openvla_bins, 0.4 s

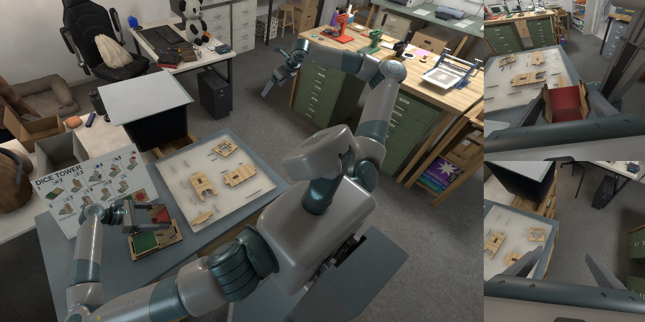R 149 -349 1211, -31 31 90, 72 -55 43, 110. L -324 228 1034, 75 14 64, 43 64 -64, 95. Base. Camera 1087, 2 -66 -75

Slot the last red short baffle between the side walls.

128 128 128 128 128 128 219 128 128 128 128 128 128 219 128 128 128
